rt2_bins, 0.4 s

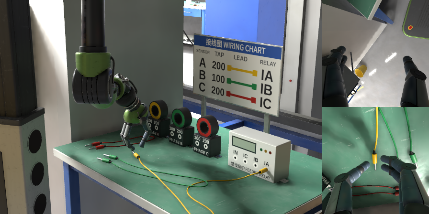R 387 -212 54, 1 1 -100, -72 70 0, 24, tips 0 -21 146, 12 20 147, -12 20 147. L 286 220 137, 40 0 -92, -92 0 -40, 126, tips 0 75 145, 12 -74 147, -12 -74 147. Base. Camera -1151 -805 681, 91 30 -28, 31 -95 0

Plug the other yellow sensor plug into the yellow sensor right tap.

0 127 126 107 128 128 122 205 128 128 128 128 128 128 128 128 128 128 128 128 128 128 128 0 128 128 128 128 128 128 128 128 128 128 128 128
